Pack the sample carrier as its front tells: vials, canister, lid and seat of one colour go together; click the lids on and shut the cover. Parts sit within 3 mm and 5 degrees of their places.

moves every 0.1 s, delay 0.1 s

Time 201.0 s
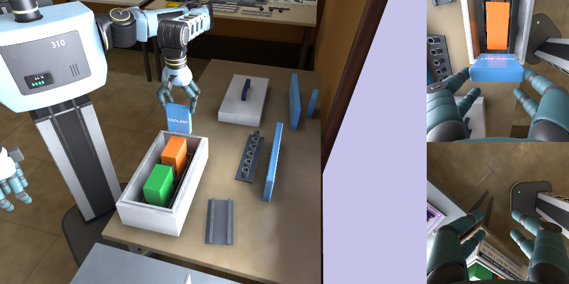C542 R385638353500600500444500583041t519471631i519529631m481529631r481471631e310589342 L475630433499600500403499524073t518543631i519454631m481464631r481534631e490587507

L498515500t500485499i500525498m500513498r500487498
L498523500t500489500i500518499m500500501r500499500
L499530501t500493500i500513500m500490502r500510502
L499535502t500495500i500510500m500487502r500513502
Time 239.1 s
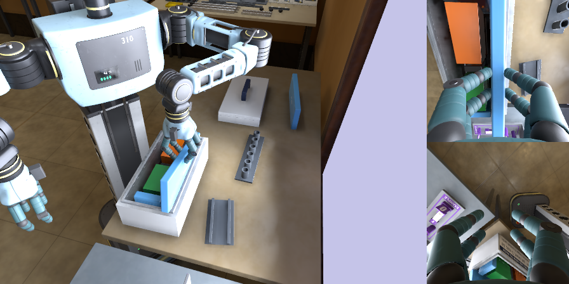C542 R403638340500600500444500583041t519471631i519529631m481529631r481471631e331587365 L480645393502600501597499475015t518516630i519485630m481485629r481516629e531590448

L500522501
L500522501i500540471m500539474r500461474
L499522501
hold
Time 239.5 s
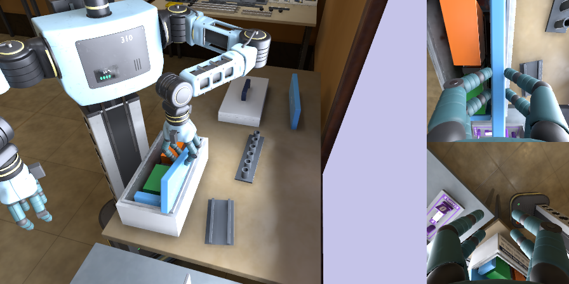C542 R402638340500600500444500583041t519471631i519529631m481529631r481471631e331587365 L480647393502600500597498475015t518516630i519485630m481486628r481516628e531591448

L500522501
R502501498 L502499498500500500500
hold
hold
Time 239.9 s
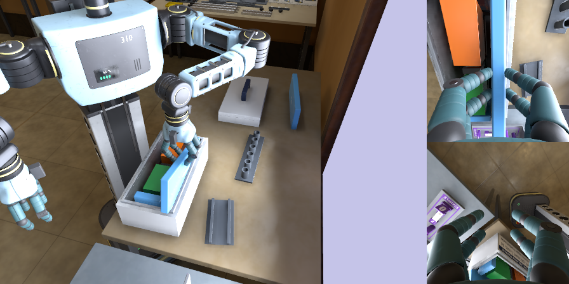C542 R402638340500600500444500583041t519471631i519529631m481529631r481471631e331587365 L480647393502600501597498475015t518516630i519485630m481486628r481517629e531591447

hold
hold
L500500500
L500502501t500478490i500532482m500531483r500468483
Lt500492497i500512495m500511496r500488496
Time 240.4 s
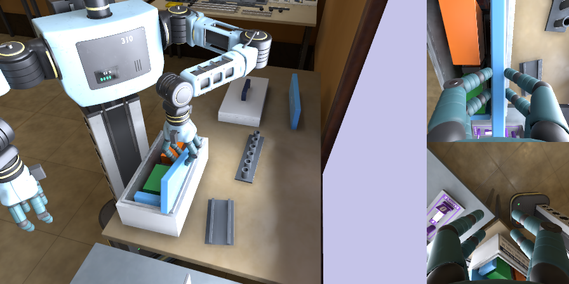C542 R403638340500600500444500583041t519471631i519529631m481529631r481471631e331587365 L480647392502600500597498475015t518516630i519485630m481485629r481516629e531591448

Lt500501500i500499500m500499500r500501500
Lt500503500i500497500m500497500r500503500
Lt500504500i500496500m500496500r500504500
Lr500503500
L500500501t500502500
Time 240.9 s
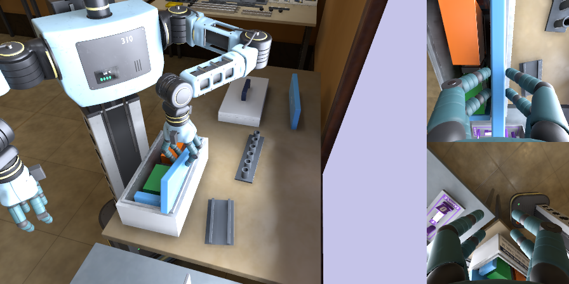C542 R403639339500600500445500583041t519471631i519529631m481529631r481471631e331587365 L480647392502600500597498475022t518519630i519481630m481482629r481519629e531591448

Lt500502500i500496500m500498500
Lt500503501i500496500m500497501r500502501
Lt500503501m500496502r500503502
Li500497501m500496502
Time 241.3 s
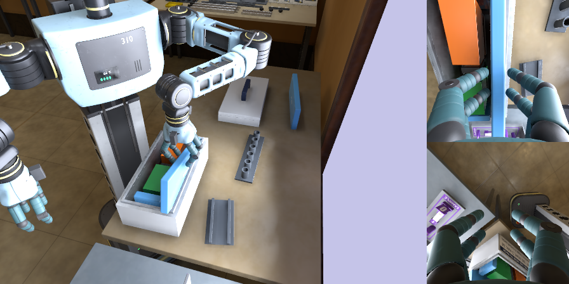C542 R403638340500600500444500583041t519471631i519529631m481529631r481471631e331587365 L480647392502600501597498475028t518522630i519478630m481479629r481521630e531591447

Lr500502501
L500500502499500501500t500501500r500501500
L500499503495500502500r500501500
L501499503489500503500m500499500
R500499502 L502499504484500505500
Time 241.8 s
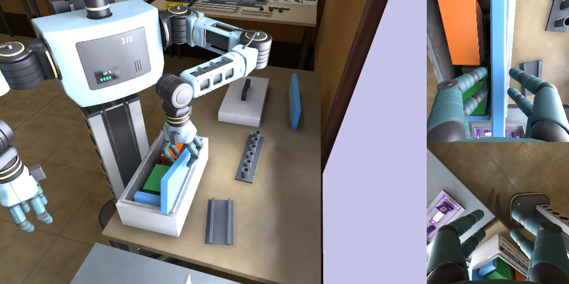C542 R403639339500600500444500583041t519471631i519529631m481529631r481471631e331587365 L480647392502600500597498475034t518525631i519475631m481476631r481524631e532591448

L502499504481500506500
L502498505480499507500
L501498504482500506500
L501498503487500504500
